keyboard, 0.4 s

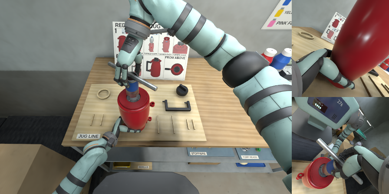R -43 270 276, 0 100 0, -60 0 -80, 34, tips 13 15 104, 20 62 105, 4 62 105. L -45 528 271, 93 24 29, 30 0 -95, 81, tips 13 7 104, 18 -92 102, 4 -86 106. Base. Head 0 48. Camera 1418, 0 79 61, 100 0 0

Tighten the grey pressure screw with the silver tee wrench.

R> f16 q1 l1 x15 middle 1 0 0 L> x12
